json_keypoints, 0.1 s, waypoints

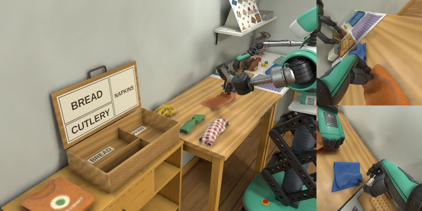R 531 -318 919, 2 1 -100, 90 43 2, 30, tips 15 24 124, 21 69 126, 4 69 125, -12 70 122, -27 72 109. L 503 -94 833, 1 5 -100, 14 99 5, 0, tips 15 -39 125, 18 -53 126, 5 -46 125, -13 -47 121, -28 -49 109. Base. Camera -218 1688 1712, 53 -71 -46, -80 -59 0
{"right": {"points": [528.2, -319.3, 1038.7, 508.0, -328.5, 918.1, 553.2, -306.9, 919.3], "thumb": [14.9, 24.2, 124.1], "index": [20.8, 69.4, 125.6], "middle": [3.8, 69.4, 125.5], "ring": [-12.3, 69.7, 121.5], "little": [-27.4, 71.7, 108.9]}, "left": {"points": [502.3, -101.0, 952.9, 504.5, -84.6, 833.6, 501.7, -104.3, 832.6], "thumb": [15.0, -39.3, 125.4], "index": [18.2, -53.1, 126.1], "middle": [4.6, -46.5, 125.1], "ring": [-12.7, -47.2, 121.4], "little": [-27.7, -49.1, 109.5]}, "base": [0.0, 0.0, 0.000]}

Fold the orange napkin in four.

{"right": {"points": [527.5, -319.2, 1039.3, 507.3, -328.3, 918.8, 552.5, -306.8, 920.0], "thumb": [14.8, 23.5, 124.2], "index": [21.0, 70.2, 125.7], "middle": [3.9, 68.9, 125.3], "ring": [-12.1, 69.2, 121.4], "little": [-27.3, 71.8, 108.9]}, "left": {"points": [502.7, -99.1, 970.9, 504.5, -82.5, 851.7, 501.8, -102.2, 850.6], "thumb": [18.5, -68.8, 111.9], "index": [19.6, -35.3, 118.5], "middle": [4.9, -39.6, 121.5], "ring": [-12.6, -47.4, 121.1]}, "base": [0.2, 0.0, 0.000]}
